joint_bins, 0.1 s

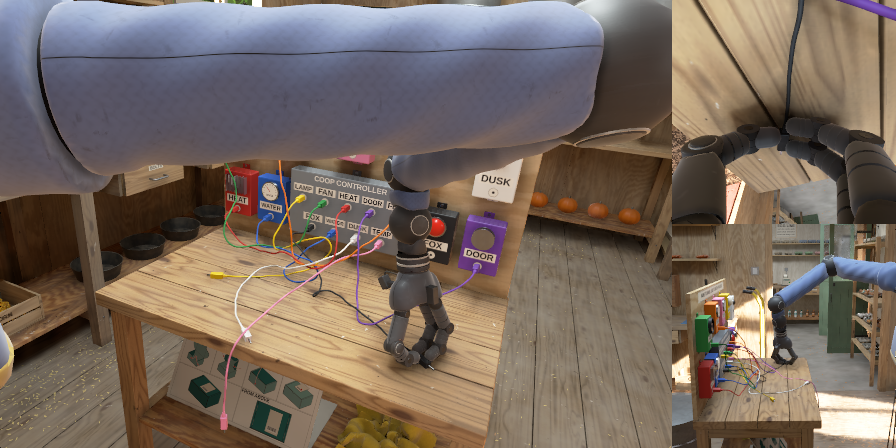R joints 103 51 -126 104 -78 -4 161, 682 -478 4, -9 -25 -96, 94 -33 0, 5, tips 0 -15 158, 15 11 157, -15 13 160. Torso joints 723. Base. Camera -6 -683 542, 80 48 -37, 54 -84 8

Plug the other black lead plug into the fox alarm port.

128 128 128 128 128 128 128 0 128 128 128 128 128 128 128 128 128 128 128 128 128
